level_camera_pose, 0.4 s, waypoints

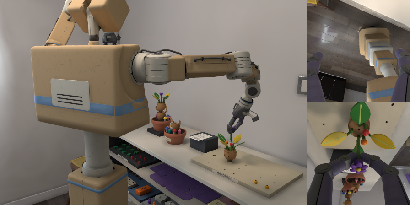R 373 387 1186, -24 92 31, -79 0 -61, 3, tips 0 -11 146, 0 9 146. L -243 60 1464, 0 100 0, 86 0 -51, 126, tips 0 75 146, 0 -74 147. Base. Camera 565, 0 20 98, 100 1 0
R593597547476592531421500439003t500500500i500500500 L439515616500600500586500449126t500500500i500500500 B500500500

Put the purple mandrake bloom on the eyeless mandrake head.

R593603547476592532421500439000t500506497i500490496
